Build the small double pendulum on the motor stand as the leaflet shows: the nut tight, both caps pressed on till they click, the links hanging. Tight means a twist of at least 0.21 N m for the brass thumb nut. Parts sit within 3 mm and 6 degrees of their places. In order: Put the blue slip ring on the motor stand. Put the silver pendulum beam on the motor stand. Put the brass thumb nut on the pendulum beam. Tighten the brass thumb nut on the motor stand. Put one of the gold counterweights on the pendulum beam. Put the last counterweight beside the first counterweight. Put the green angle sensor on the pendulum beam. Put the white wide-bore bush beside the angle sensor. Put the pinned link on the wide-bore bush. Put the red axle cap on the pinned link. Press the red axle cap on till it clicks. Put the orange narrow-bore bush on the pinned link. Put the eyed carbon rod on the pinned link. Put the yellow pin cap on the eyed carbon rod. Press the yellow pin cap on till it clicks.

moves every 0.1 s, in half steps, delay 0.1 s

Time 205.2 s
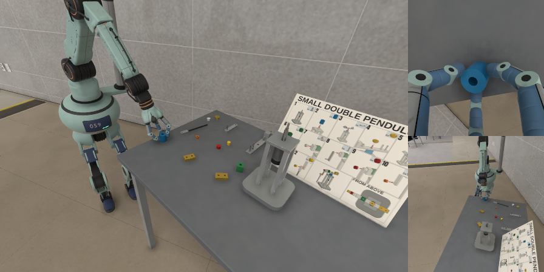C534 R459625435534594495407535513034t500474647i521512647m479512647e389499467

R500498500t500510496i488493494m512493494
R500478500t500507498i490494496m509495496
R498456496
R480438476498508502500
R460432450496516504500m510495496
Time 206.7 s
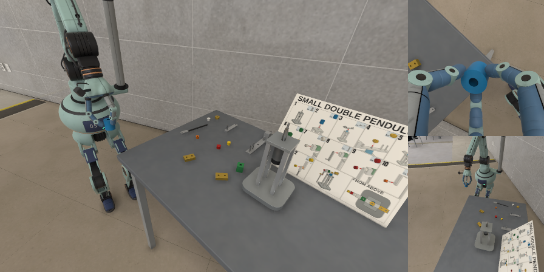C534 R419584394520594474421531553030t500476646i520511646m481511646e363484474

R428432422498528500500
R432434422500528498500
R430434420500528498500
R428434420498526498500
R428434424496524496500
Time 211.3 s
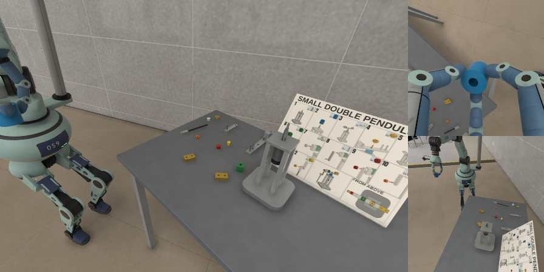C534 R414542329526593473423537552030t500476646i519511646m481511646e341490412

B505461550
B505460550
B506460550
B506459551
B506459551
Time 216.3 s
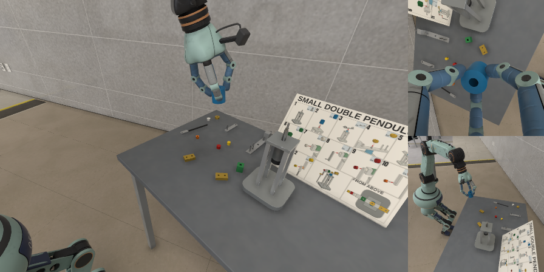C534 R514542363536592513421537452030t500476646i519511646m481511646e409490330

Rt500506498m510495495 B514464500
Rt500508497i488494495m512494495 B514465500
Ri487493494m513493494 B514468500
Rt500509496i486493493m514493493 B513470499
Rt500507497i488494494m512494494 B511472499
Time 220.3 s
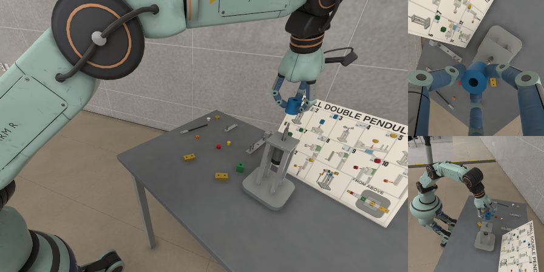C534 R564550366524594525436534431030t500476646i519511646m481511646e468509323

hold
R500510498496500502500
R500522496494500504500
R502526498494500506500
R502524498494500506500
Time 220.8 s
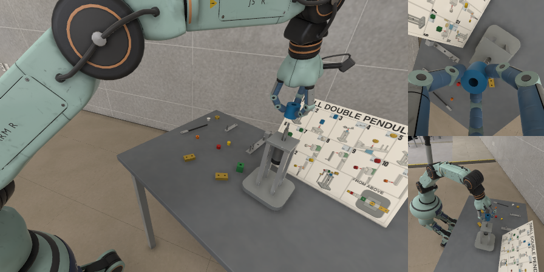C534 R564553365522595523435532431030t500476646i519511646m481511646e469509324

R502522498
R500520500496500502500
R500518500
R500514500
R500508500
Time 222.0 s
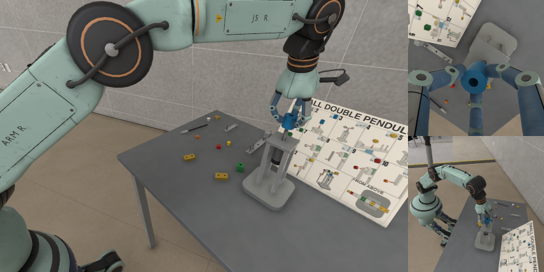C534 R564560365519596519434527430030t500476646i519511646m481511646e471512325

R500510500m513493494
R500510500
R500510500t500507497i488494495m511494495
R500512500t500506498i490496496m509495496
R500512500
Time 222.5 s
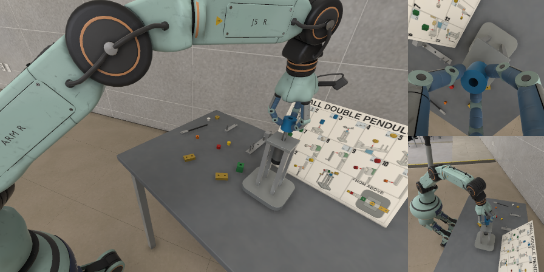C534 R564563365519596519434527430030t500476646i519511646m481511646e470512325

R500510500
R500510500
R500510500
R500510500
R498510500
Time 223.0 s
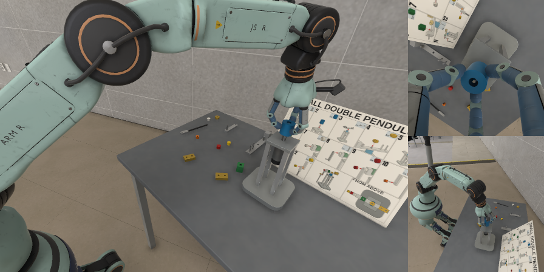C534 R564566365519596519434527430030t500476646i519512646m480511646e470511325

R498512500
R500512500
R500512500
R500510500
R500510500
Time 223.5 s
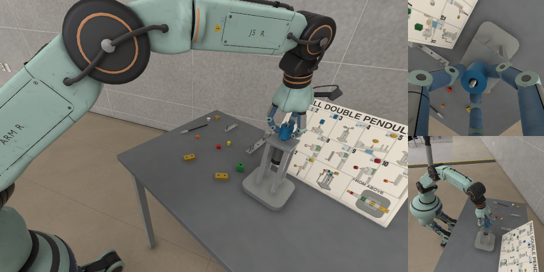C534 R564569365519596519434527430030t500476646i519511646m480511646e470511325

R500510500
R500508500
R500506500
R500504500i491494496m510496497
hold
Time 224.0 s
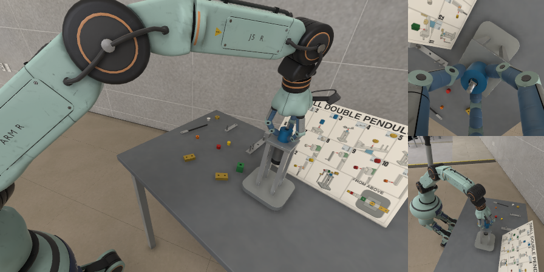C534 R564572365519596519434527430030t500476646i519511646m480511646e470511325

R498502500
hold
R500502500
Rt500508497i488495495m510495495
Rt500509496i487494494m512494494
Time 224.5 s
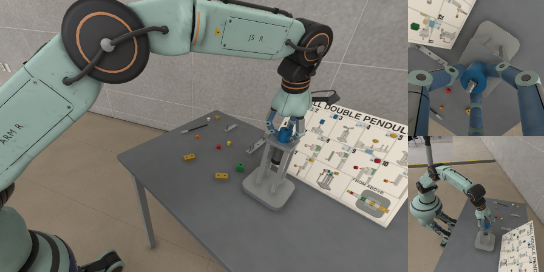C534 R564572365519596519434527430030t500476646i520511646m481511646e470511325

Rt500507497i490495495m509495496
Rt500502499i497498499m503499499
Rt500499500i501500500m499501500
Rt500497500i503502500m497502500
Rt500495500i504503500m496503500
Rt500492500i508505500m492505500
Rt500495500i506504500m494504500
Rm496502500
R500496500i501501500
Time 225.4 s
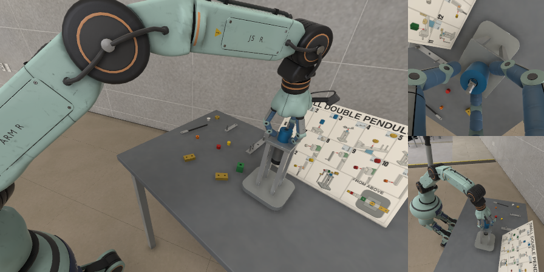C534 R564572365519596519434527430047t500468646i527515646m474515646e470511325

R502476500
R502452502
R496426508500500498500
R488410522500500494500
R466428554498496486500
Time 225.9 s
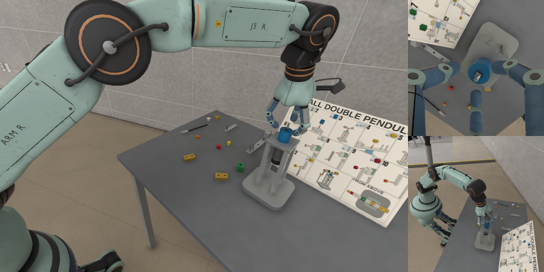C534 R564562366520596519435528430048t500467646i528516646m473516646e470511325

R448466582496492480500
R441506596496484482500
R447540590496478488500
R460562572496478492500
R470566552498484496500
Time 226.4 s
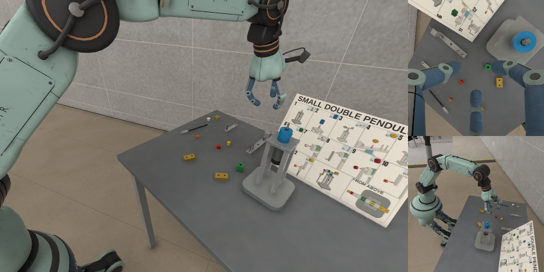C534 R552557386531593520447534422048t500467646i528516646m473516646e457502331

R478552536500488498500
R484538522500492500500
R490520512
hold
hold
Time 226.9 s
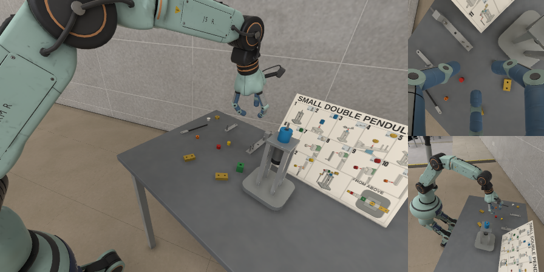C534 R546569395531593521456534417048t500467646i528516646m473516646e454501334

R500500498
hold
B499503500
B497507500
B496512500
B494517500
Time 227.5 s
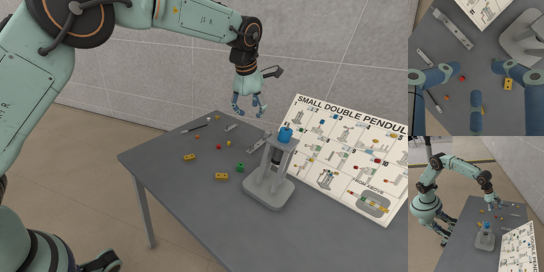C534 R545569396531593522456534417048t500467646i528516646m473516646e453501335

B493522500
B491526499
B490528499
B489531500
B488534500
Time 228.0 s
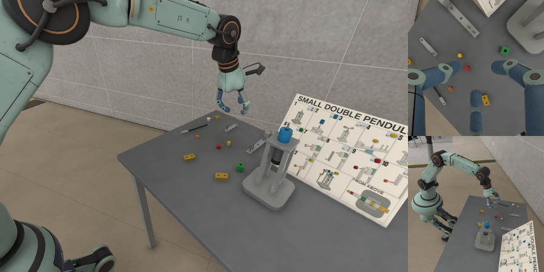C534 R532569402531593522456534417048t500467646i528516646m473516646e441501340

B487536499
B487536499
B487536500
B487537500
B488536500
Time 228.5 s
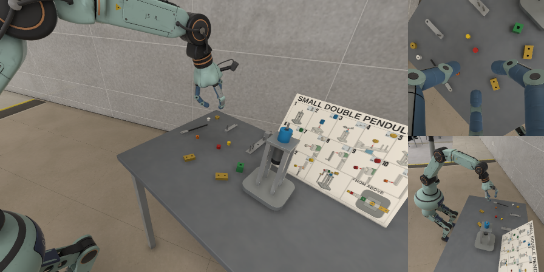C534 R513569410531593522456534417048t500467646i528516646m473516646e423501349

B488534499
B489531499
B490528500
B492524500
B493521500
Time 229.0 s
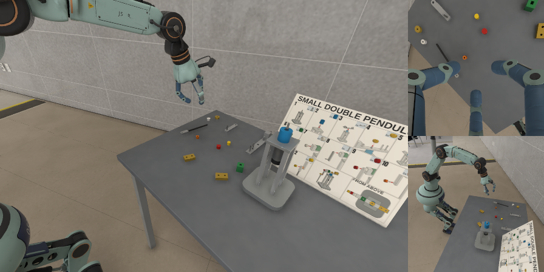C534 R496569418531593521456534417048t500467646i528516646m473516646e405501357

B494516500
B496512500
B498507500
B499502499
B500501498
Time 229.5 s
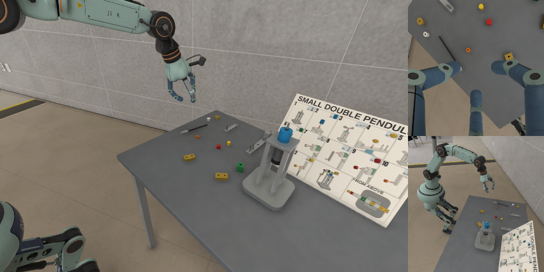C534 R490569421531593521456534417048t500467646i528516646m473516646e398501360

B500503496
B500506493
B500508490
B500510487
B500512484
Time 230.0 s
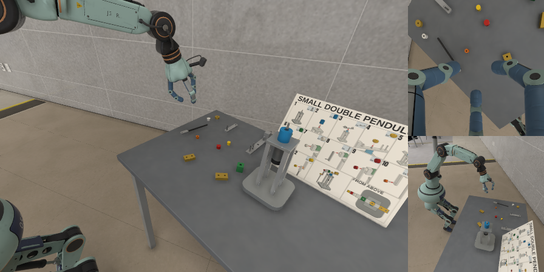C534 R491569419531593521453534418048t500467646i528516646m473516646e397501361

B500514482
B500516479
B500518477
B501520475
B501521473
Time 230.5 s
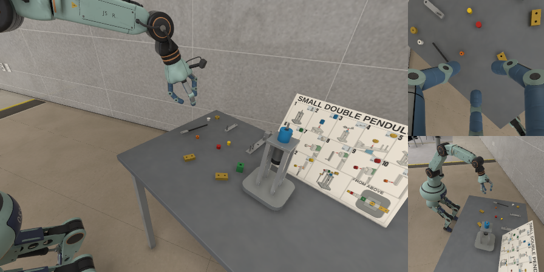C534 R491569414533593518447534422048t500467646i528516646m473516646e393501363

B501522470
B501525467
B501526466
B500528464
B501529462
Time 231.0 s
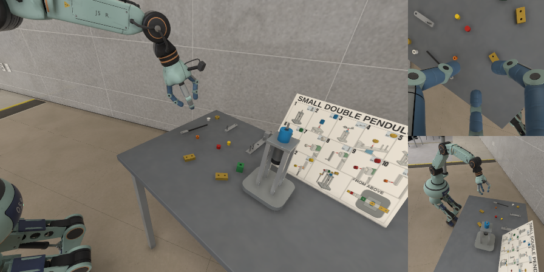C534 R491569407535593514438534429048t500467646i528516646m473516646e388501368

B501531460
B501532457
B501534456
B502534455
B502535454
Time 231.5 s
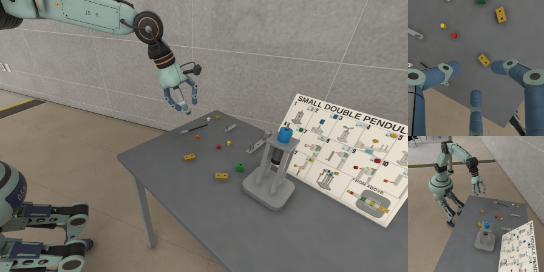C534 R490569397537593508428534440048t500467646i528516646m473516646e382501374

B502536453
B501538451
B501538450
B502539449
B502540448
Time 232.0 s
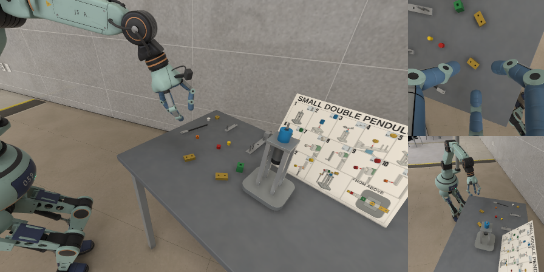C534 R487569385538593502418534454048t500467646i528516646m473516646e377501383

B502539448
B502539448
B502540448
B502541447
B502541447
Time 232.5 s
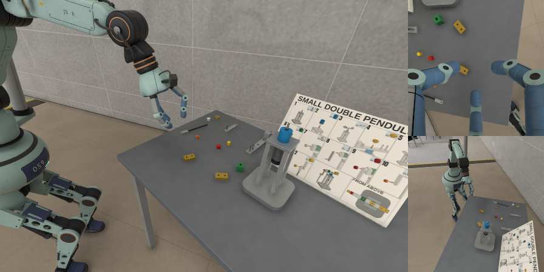C534 R481569374537593494410534472048t500467646i528516646m473516646e373501394

B502540447
B502539448
B502540447
B502541447
B502540448
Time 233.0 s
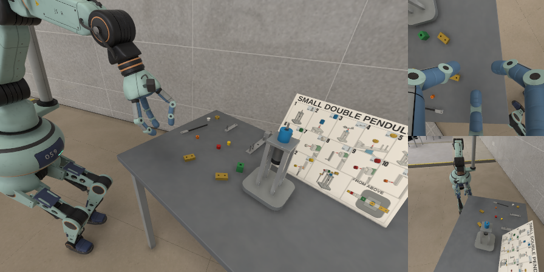C534 R473569364535593487407534490048t500467646i528516646m473516646e371501405

B502538450
B501537451
B501536453
B502537452
B502536454
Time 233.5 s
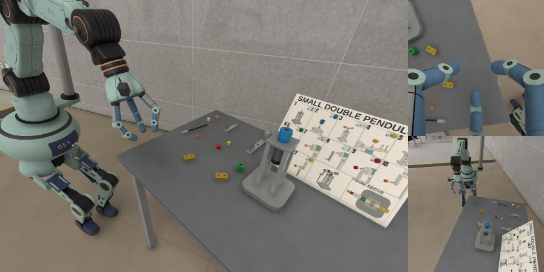C534 R464569357532593480406534508048t500467646i528516646m473516646e372501416

B501534456
B501532457
B501531459
B501530460
B501528463
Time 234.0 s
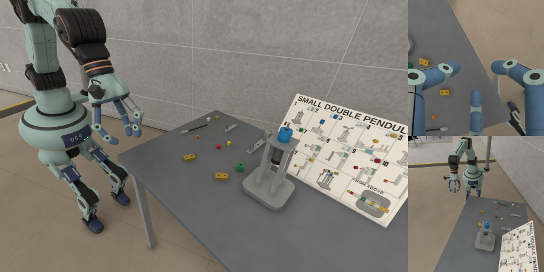C534 R455569352528593475409534523048t500467646i528516646m473516646e374501426

B501527464
B501526467
B501524469
B501522471
B500521473
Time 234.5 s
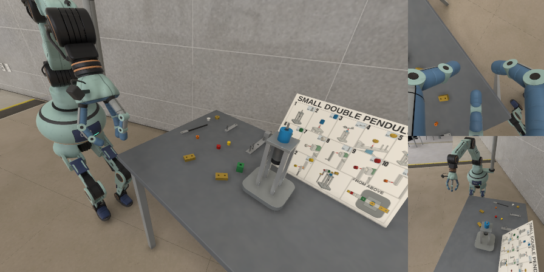C534 R448569349525593472413534534048t500467646i528516646m473516646e377501433

B500519476
B500516478
B500514481
B500513483
B500511486
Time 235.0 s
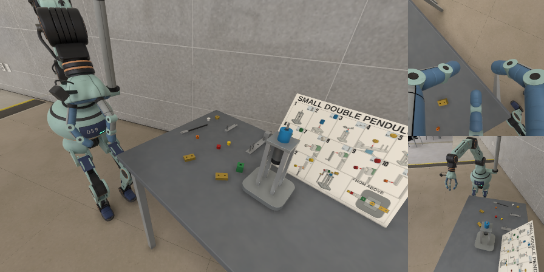C534 R442569347523593470416534542048t500467646i528516646m473516646e379501437

B500509489
B500506492
B500504494
B500503496
B501502499
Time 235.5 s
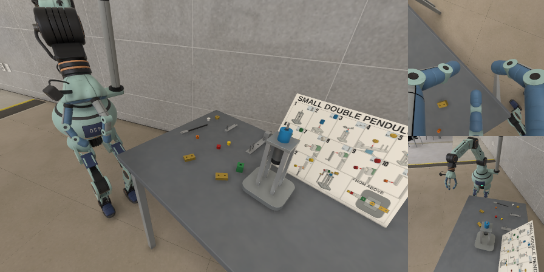C534 R440569347521593469417534545048t500467646i528516646m473516646e380501439

B503503500
B506507500
B508512500
B511516500
B515520500
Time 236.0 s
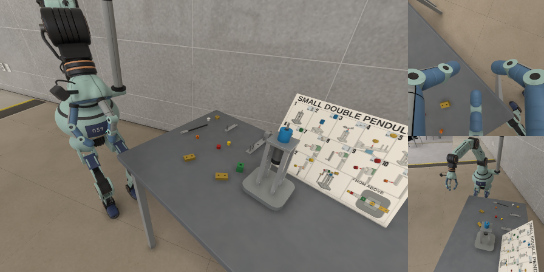C534 R445569347522593469417534545048t500467646i528516646m473516646e384501440

B518523500
B519526500
B521529500
B523532500
B525534500
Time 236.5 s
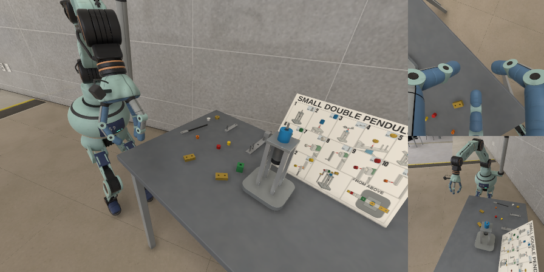C534 R462569350522593469417534545048t500467646i528516646m473516646e400501442

B526535500
B527536499
B527537499
B528538500
B528539500
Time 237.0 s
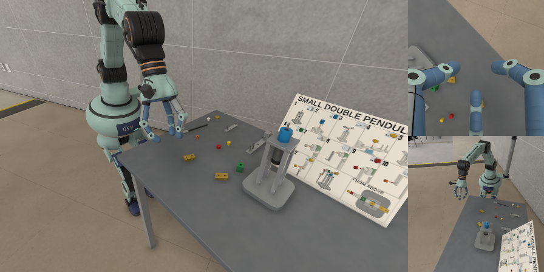C534 R486569354521593469417534545048t500467646i528516646m473516646e423501446

B528538500
B527536500
B525534500
B524532500
B523531500
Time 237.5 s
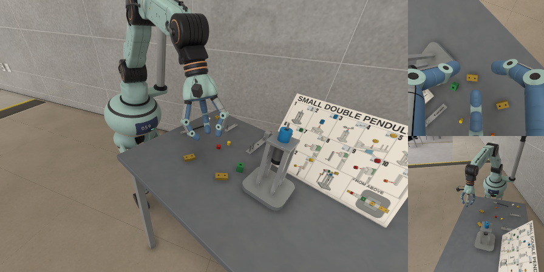C534 R510569358521593469417534545048t500467646i528516646m473516646e448501450

B520528500
B518525500
B516521500
B513518500
B510514500
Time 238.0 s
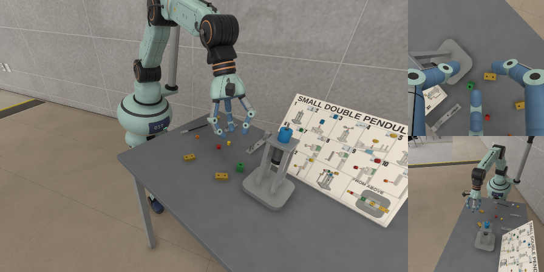C534 R527569361521593469417534545048t500467646i528516646m473516646e466501453

B507510500
B505506500
hold
hold
hold
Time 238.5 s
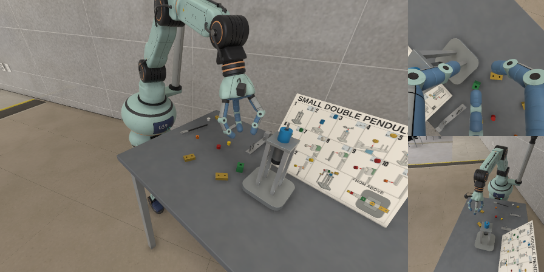C534 R532569361521593469417534545048t500467646i528516646m473516646e472501454

hold
hold
hold
hold
R510502518500498500500t500499500i499500500
R524506540500494500500t500503500i495497499m505497499
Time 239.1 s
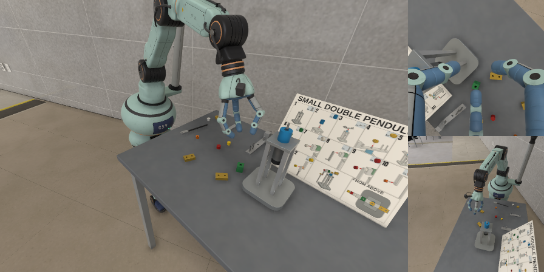C534 R532569361521593469417534545048t500467646i528516646m473516646e472501454

R538510566502490502500i498499500m502499500
R543516584502486502500i496498499m504498499
R545520600502484502500t500499500i500501500m499500500
R543520610502484502500t500500501i501501501m499501501
R539522612502484502500
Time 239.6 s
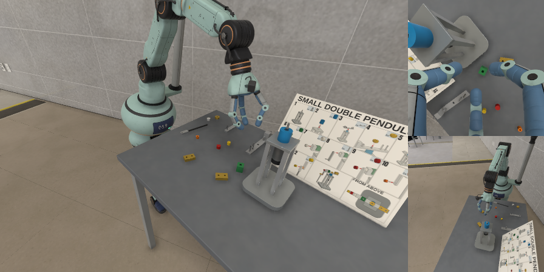C534 R542573380523593472413533537042t500470646i524514646m476514646e473495464

R535526612504482502500
R529528614504482502500
R525530616502482502500
R521532616502482502500
R517536616504482502500
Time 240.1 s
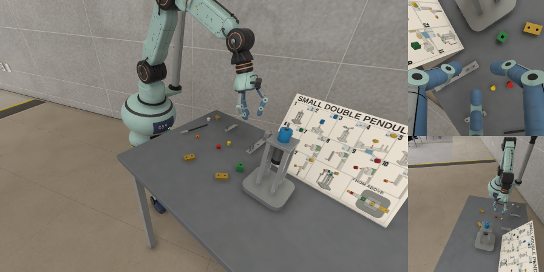C534 R551580411525594477407531522044t500470647i526515647m474515647e471488476

R515538614504482500500
R513542612502480500500
R517544610502480502500
R529548604502478506500
R558546580500474516500
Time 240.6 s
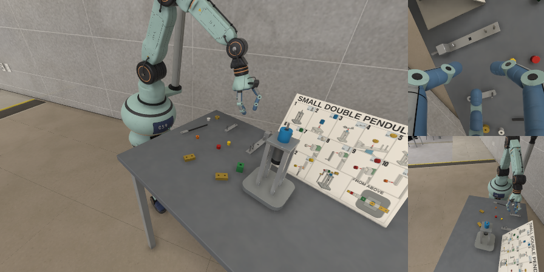C534 R555590443528594482405529506044t500470647i526515647m474515647e470485484

R584542550498474524500
R596534519496476528500
R594526497492478530500
R584522482492482530500
R572520478492488528500
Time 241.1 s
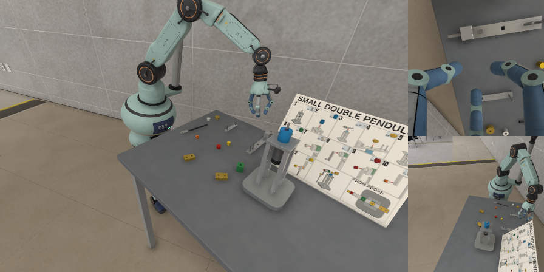C534 R576601454509598483402506483044t500470647i526515647m474515647e494500483

R560518476490490530500
R548516478492492530500
R532514484494496524500
R516510488496498518500
R506508492496498514500
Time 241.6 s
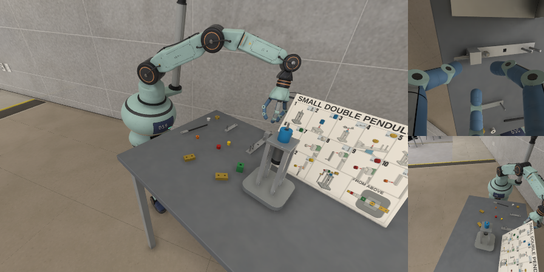C534 R590605449484596477406479475044t500470647i526515647m474515647e516528482

R502506496498498510500
R502502498498500506500
hold
hold
hold
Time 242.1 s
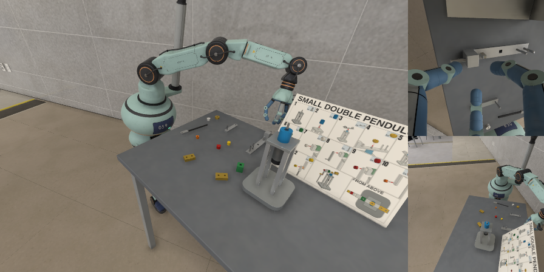C534 R590606448477594475408470475044t500470647i526515647m474515647e520538483

R494524494
R488548490
R486564488
R486570490502500500500
R492562494
